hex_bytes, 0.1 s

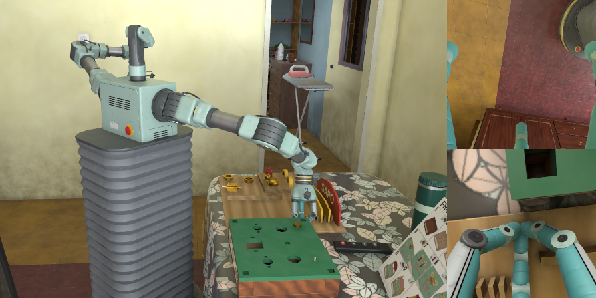R 302 711 1318, -1 94 -34, -85 17 51, 0, tips 0 -9 147, 7 2 147, -6 3 146. L -465 399 2140, 0 100 0, 73 0 -68, 142, tips 0 82 147, 71 -41 147, -71 -41 147. Base. Camera 737, 0 30 95, 100 -1 0

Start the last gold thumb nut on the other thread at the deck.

82D7F7790800800800FFF800800800800800800800800800800800800800800800000800800800800800800800800800800800800
